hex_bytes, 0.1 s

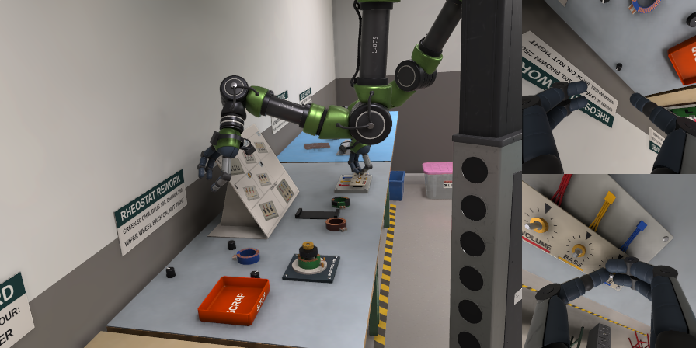R 339 542 1768, 1 100 1, -40 -1 91, 0, tips 0 -8 128, 12 5 129, -12 12 132. L -163 343 1157, -50 87 1, 38 23 -90, 56, tips 0 37 134, 12 -36 136, -12 -36 136. Base. Camera 572, -2 28 96, 100 9 0

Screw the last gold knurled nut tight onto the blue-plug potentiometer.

8057FE7FE8057F7AB9FFF800800800800800800800800800800800800800800800903800800800800800800800800800800800800
